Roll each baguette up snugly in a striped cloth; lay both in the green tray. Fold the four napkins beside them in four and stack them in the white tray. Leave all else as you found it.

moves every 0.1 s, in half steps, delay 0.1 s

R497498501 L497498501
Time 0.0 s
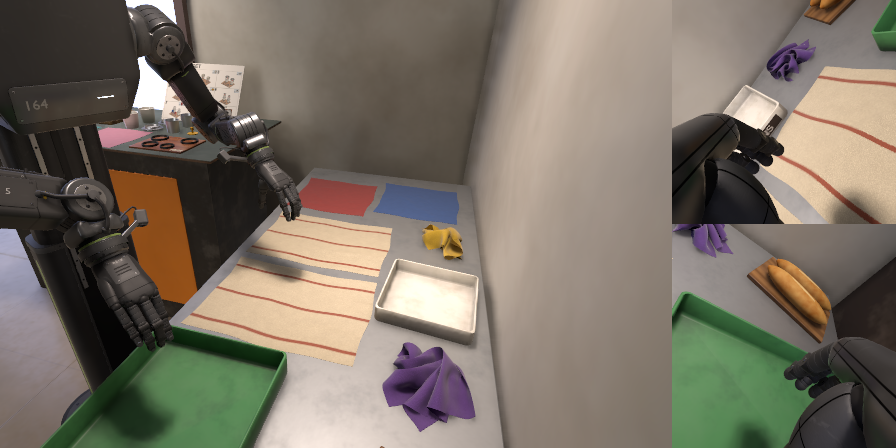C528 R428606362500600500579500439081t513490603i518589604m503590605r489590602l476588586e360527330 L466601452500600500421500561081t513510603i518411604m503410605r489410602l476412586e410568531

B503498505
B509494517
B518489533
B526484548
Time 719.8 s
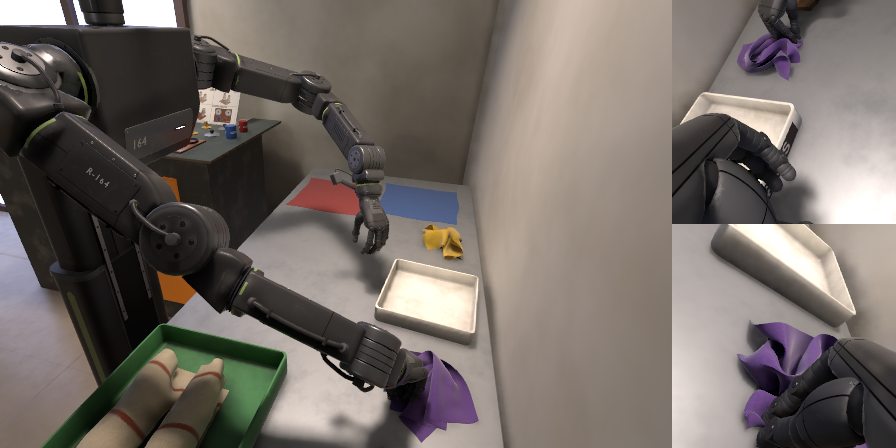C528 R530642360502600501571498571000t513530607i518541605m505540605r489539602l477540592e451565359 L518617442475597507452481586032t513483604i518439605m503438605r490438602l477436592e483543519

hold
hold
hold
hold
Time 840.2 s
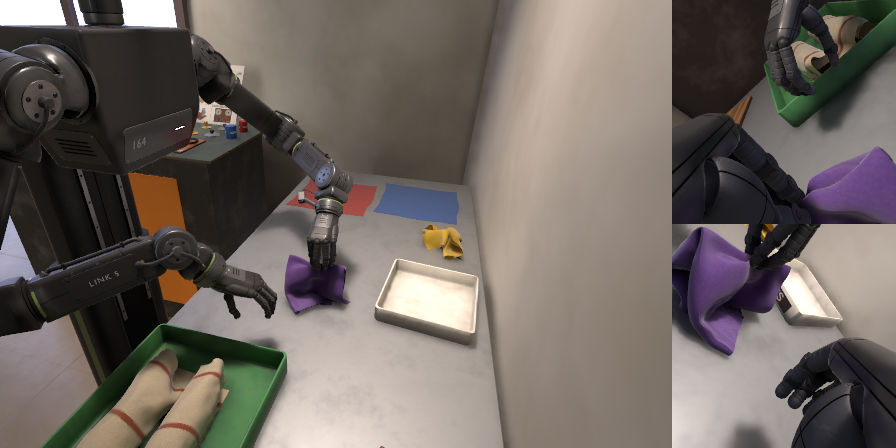C528 R462626392511599501596489525046t512510604i518568605m504569605r489569602l477571591e374587342 L492621426496598480521520596000t512473605i517461604m505460606r489462602l477460592e464573519

R522506513501458503500 L503500515495500501500
R524506514501458503500 L503500515
R524506514501458503500 L501498514495500501500
R524508514501458503500 L501498514e497492512
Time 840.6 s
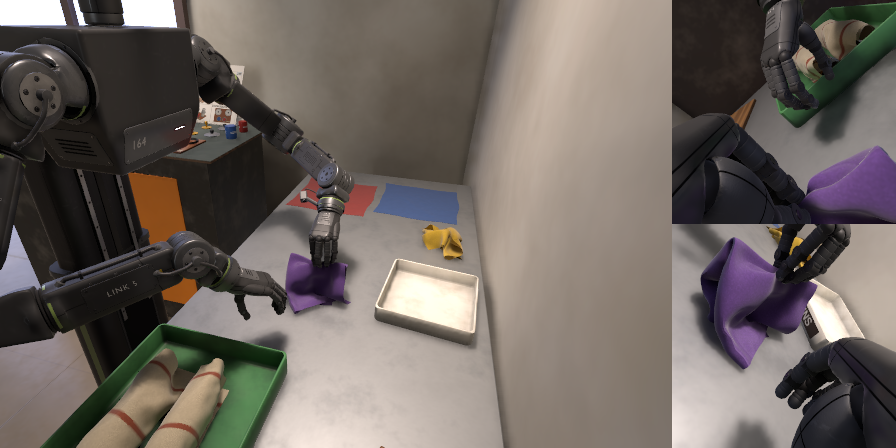C528 R466627395509600503588491547046t512510604i518568605m504569605r489569602l477571591e384584336 L492621428495597477520523595000t512473605i517461604m505460606r489462602l477460592e463572521

R523508516499458502500 L501498514495500501500
R523508516499458502500 L502500517495500501500
R522506513499458502500 L503500515495500501500
R522506513501458503500 L503500515495500501500
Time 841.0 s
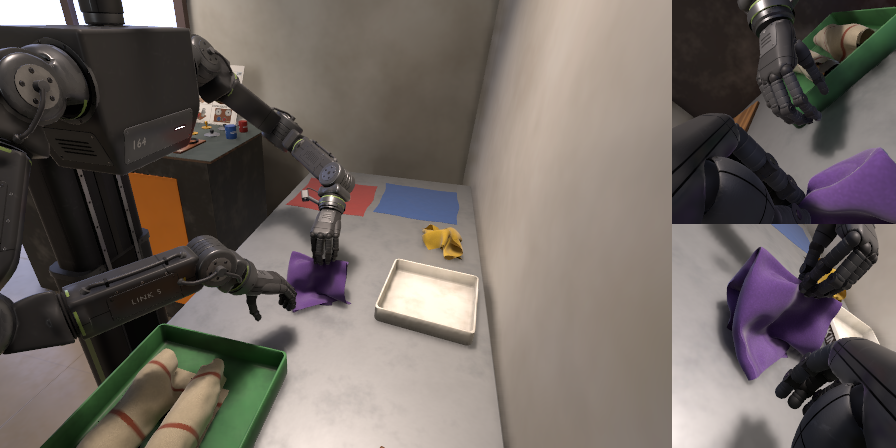C528 R471629397507600504574492567046t512510604i518568605m504569605r489569602l477571591e394581332 L493621430494597475520526594000t512473605i517461605m505460606r489462602l477460592e462571524

R522506513501460503500 L503500515496500500500
R522506513501462503500 L503498515496500500500
R520506514499466502500 L502500513496500500500
R516504512499472502500 L501500510
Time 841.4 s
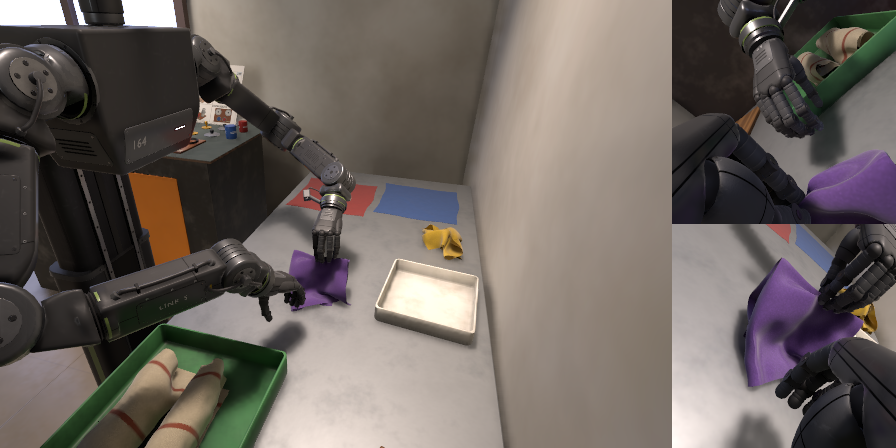C528 R475630399504600505556494583046t512510604i518568605m504569605r489569602l477571591e404579331 L494621433494596472520529594000t512473605i517461605m505460606r489462602l477460592e461571525

R511502509499478502500 L500500507497500501500
R506502506499486502500 L499498506
R503500502500492500500
R500500500500496500500
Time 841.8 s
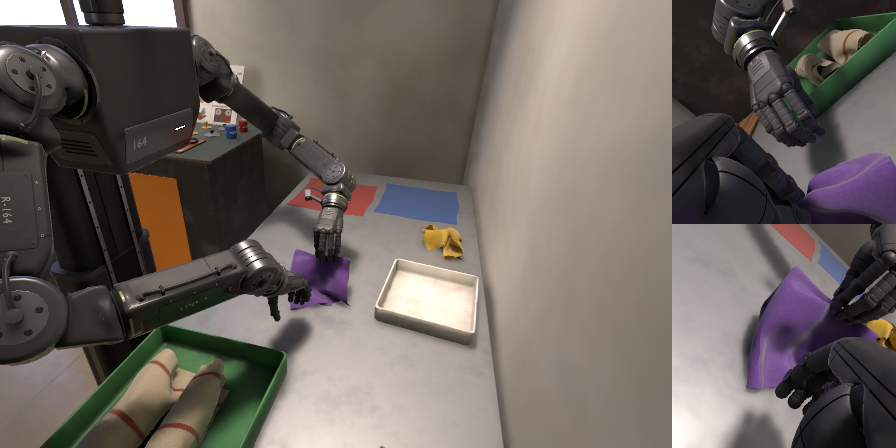C528 R477631401502600505544495590046t512510604i518568605m504569605r489569602l477571591e410578332 L494621434494595470520531593000t512473605i517461605m505460606r489462602l477460592e460571526

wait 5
R497498501
hold
hold
R498500503500502500500
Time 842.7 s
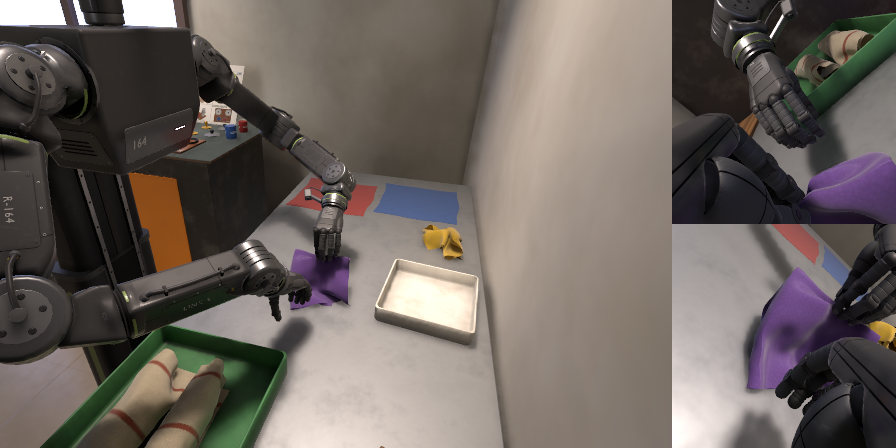C528 R477631401502600505542495591046t512510604i518568605m504569605r489569602l477571591e411578332 L494621435494595470520531593000t512473605i517461605m505460606r489462602l477460592e460571526

R499502509
R500504519500504500500
R503506527498506499500
R505510538497508501500
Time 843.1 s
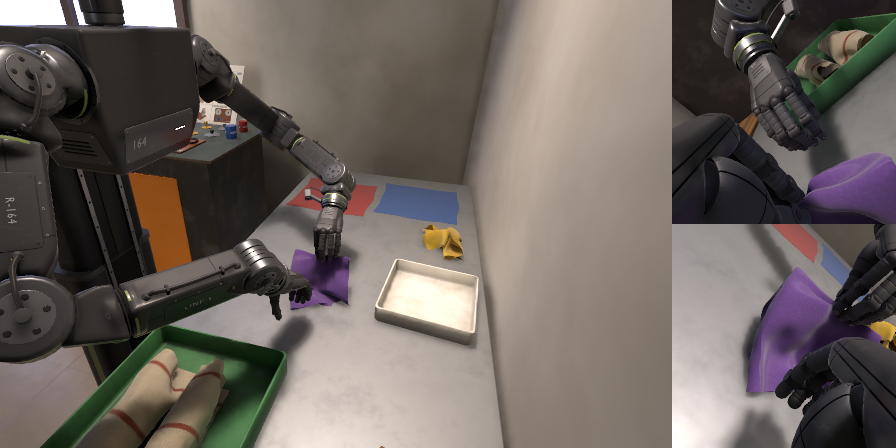C528 R477632403502600505543495590046t512510604i518568605m504569605r489569602l477571591e411579333 L494621435494595470520531593000t512473605i517461605m505460606r489462602l477460592e460571526

R506512545497510501500
R507514551497512501500
R507516551497512501500
R508518546497512501500
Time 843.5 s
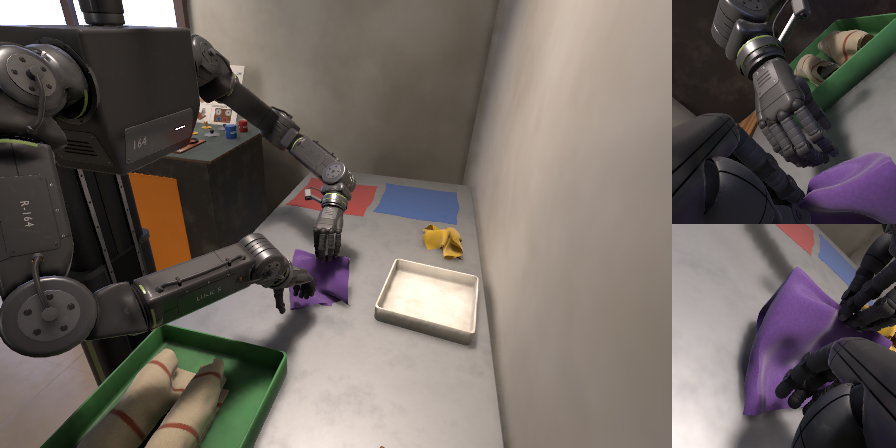C528 R479634410502600503549497587046t512510604i518568605m504569605r489569602l477571591e413582338 L494621435494595470520531593000t512473605i517461605m505460606r489462602l477460592e460571526

R506520541500510500500
R505520531500508500500
R501520522
R500522512498504499500
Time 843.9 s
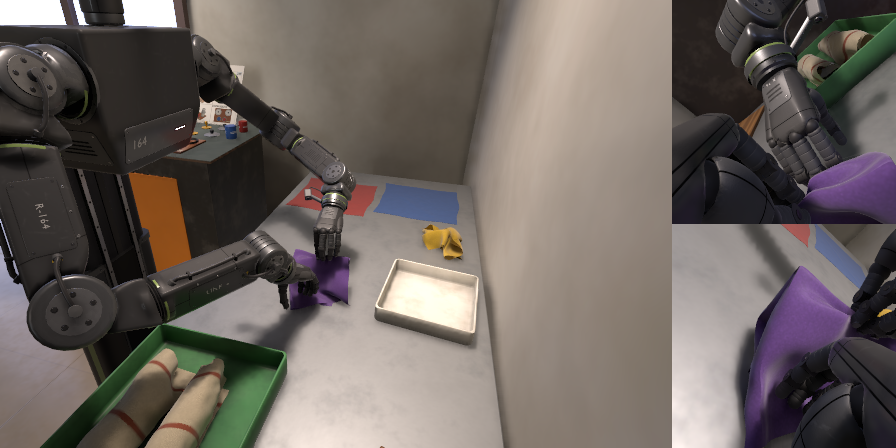C528 R480637417501600502554498584046t512510604i518568605m504569605r489569602l477571591e414586345 L494621435494595470520531593000t512473605i517461605m505460606r489462602l477460592e460571526

R499522506
R497522501
R497518501
R498512499
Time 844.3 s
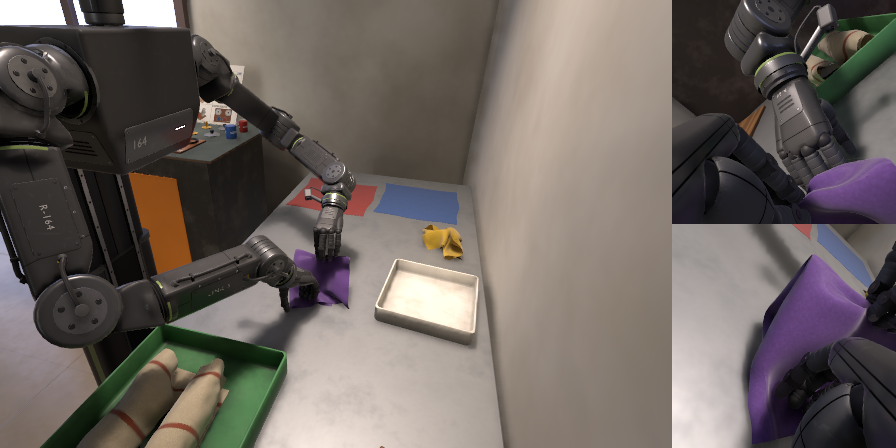C528 R480641418501600502555498584046t512510604i518568605m504569605r489569602l477571591e414587347 L494621435494595470520531593000t512473605i517461605m505460606r489462602l477460592e460571526

R498508499
hold
Ri500500501
hold
Ri500500501m500500501
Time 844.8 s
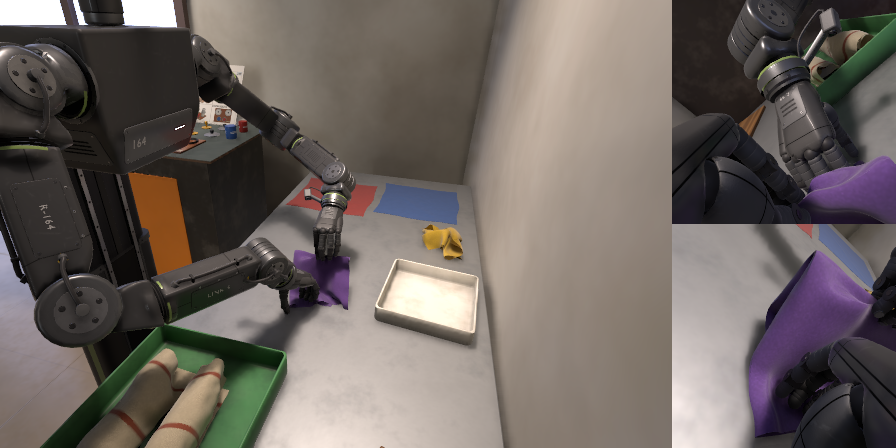C528 R480642418501600501555498584046t512510604i518569605m504569605r489569602l477571591e414588348 L494621435494595470520531593000t512473605i517461605m505460606r489462602l477460592e460571526

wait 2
Rt500504500i500497499m500497500r500497500l500496500
Rt500506500i500495499m500495500r500495500l500494500
Rm500495500r500495500l500494500
Ri500495500m500495500r500495500l500494500
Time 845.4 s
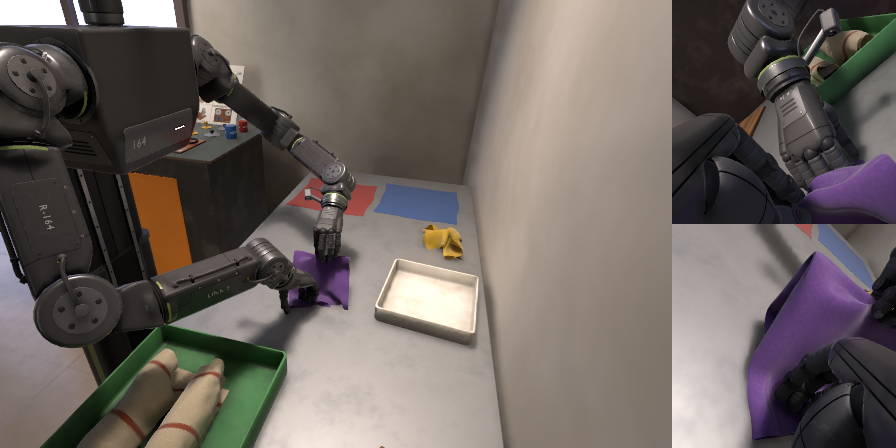C528 R480642418502600502555498584042t513511604i518565605m504565605r489565602l477566591e414588348 L494621435494595470520531593000t512473605i517461605m505460606r489462602l477460592e460571526

Rm500495500r500495500l500494500
Rt500505500i500496500m500495500r500495500l500495500
Rt500505500i500496500m500495500r500495500l500495500
Rt500506500i500496500m500495500r500494500l500495500
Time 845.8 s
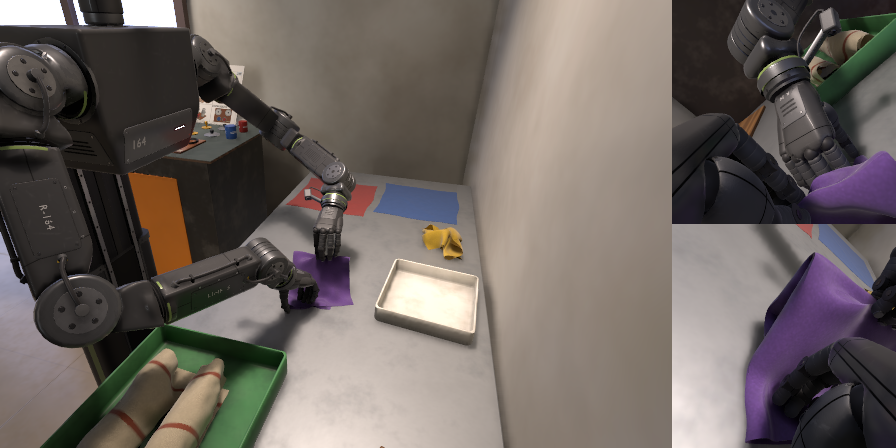C528 R480642418501600501555498584036t513512604i517561605m504559605r489559602l477559591e414588348 L494621435494595470520531593000t512473605i517461605m505460606r489462602l477460592e460571526

Ri500496500m500496500r500494500l500495500
Rt500506500i500496500m500496500r500494500l500495500
Rt500507500i500496500m500495500r500494500l500496500
Rt500507500i500496500r500494500l500495500
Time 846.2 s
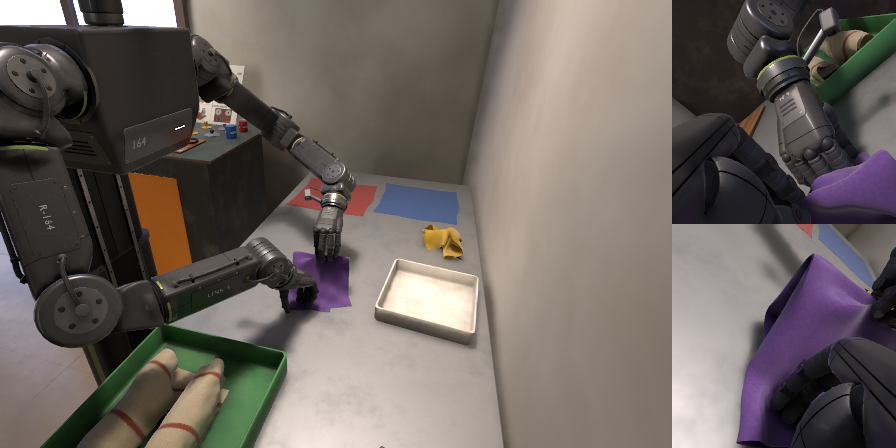C528 R480642418501600501555498584029t513513605i517556605m504554605r489551602l477553592e414588348 L494621435494595470520531593000t512473605i517461605m505460606r489462602l477460592e460571526

Rt500508500i500496500m500495500r500494500l500495500
Rt500509499i500495500m500495500r500494500l500495500
Rt500510499i500495500m500495500r500494500l500495500
Rt500509500i500495500m500495500r500494499l500495500
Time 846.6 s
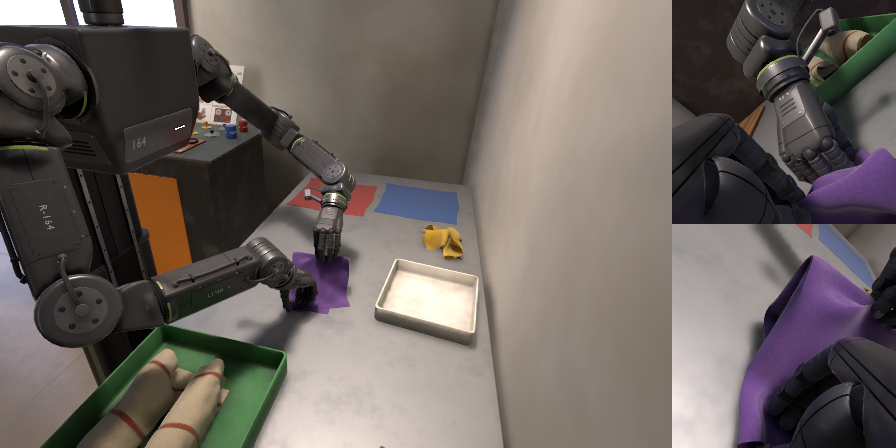C528 R480642418501600501555498584019t512519605i517552605m504548605r489544603l477547592e414588348 L494621435494595470520531593000t512473605i517461605m505460606r489462602l477460592e460571526

Rt500507500i500495500m500495500r500495499l500495500 L498498499
Rt500506500i500495500m500495500l500496500
Rt500508500i500494500m500495500
Rt500508500i501494500m500495500
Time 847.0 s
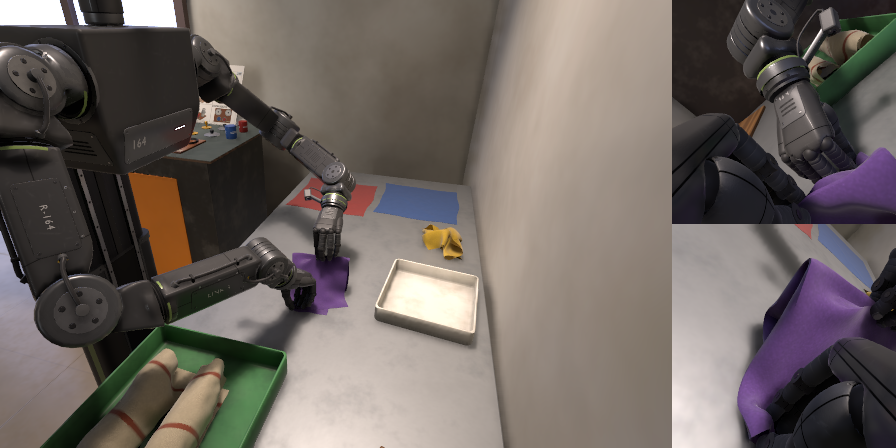C528 R480642418502600502555498584006t512526605i517546606m504543606r489538602l476541592e414588348 L494621434494595470520531593000t512473605i517460605m505460606r489462602l477460592e460571526

Rt501509499i501493498m500495499
Rt501511499i500494498
Rt501511499m500498500
Rt501513497m500497499
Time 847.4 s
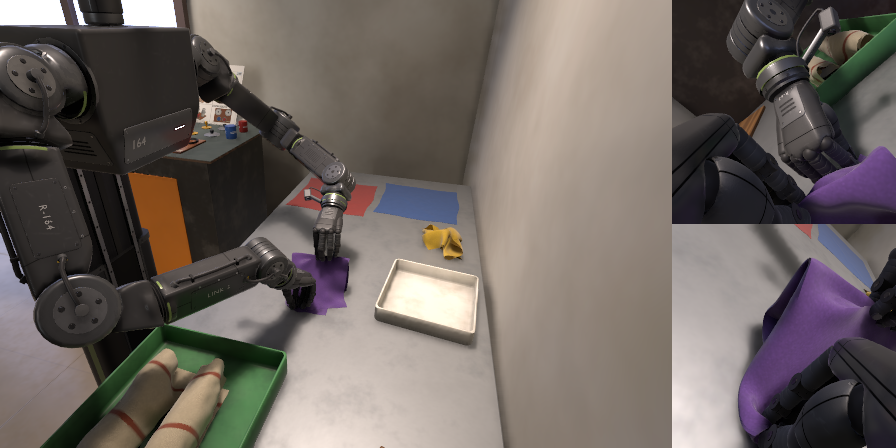C528 R480642418502600502555498584000t512529606i518543606m504540606r489538602l476540592e414588348 L494621434494595470520531593000t512473605i517460605m505460606r489462602l477460592e460571526

Rt502522492i498489496m500494497
Rt504530486i498484493m501491495
Rt504531486
hold
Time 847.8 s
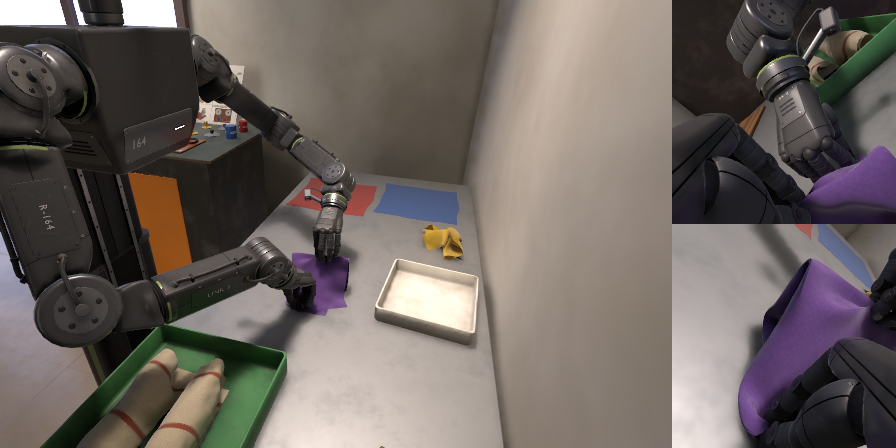C528 R480642418502600502555498584000t511530606i517542605m502539606r489538602l476540592e414588348 L494621434494595470520531593000t512473605i517460605m505460606r489462602l477460592e460571526

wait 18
R497504498 L499498502
R498500496 L499496502503500499500
R496494495 L498494503
R495486492 L499490506505500499500
R492474490 L497488510508500498500
R493466489 L497484512510500499500
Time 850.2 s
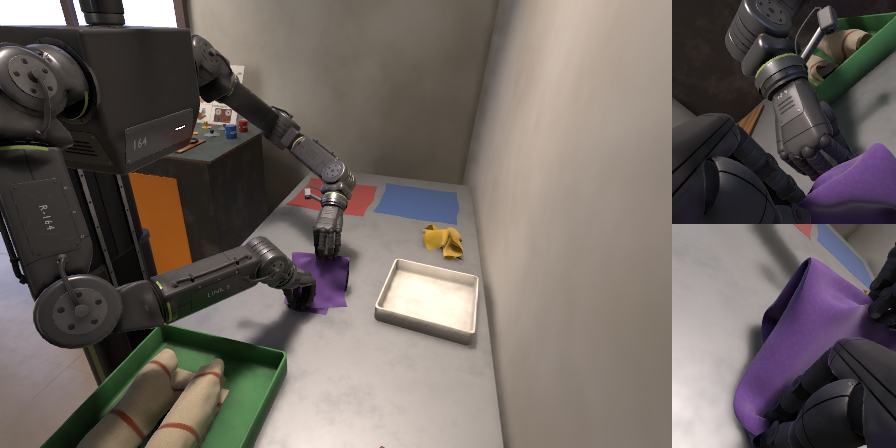C528 R480641418502600502555498584000t511531606i517542605m502539606r489538602l476540592e414587347 L494620435494596471520529593000t512473605i517460605m505460606r489462602l477460592e460570527

R493460489 L496482514511500497500
R492458490502498501500 L495480516511500497500
R490454494503498499500 L494476515511500497500
R487454495 L493472517510500499500
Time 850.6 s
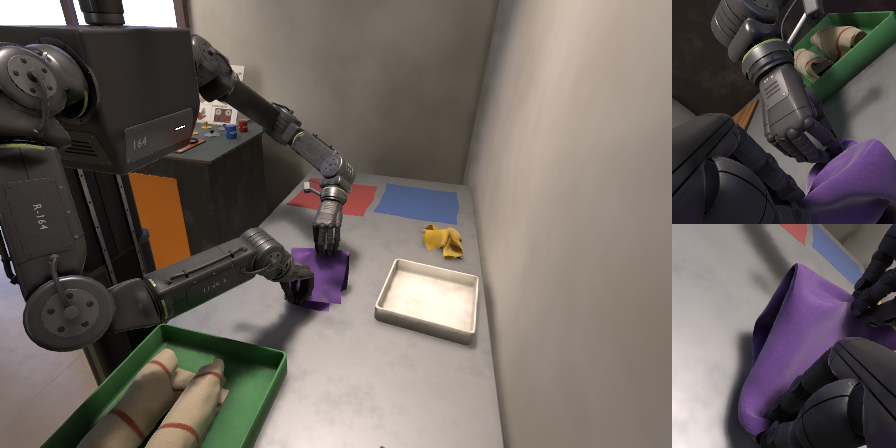C528 R479635416502600502554497584000t511531606i517542606m502539606r489538602l476540592e414586344 L494618437495597477520524595000t512473605i517460605m505460606r489462602l477460592e461568528

R485450498503498499500 L488468516508500498500
R484448500503496499500 L489466519508500498500
R484448504504496498500 L486464520508500498500i499514493
R484448504504496498500 L488462521508500498500
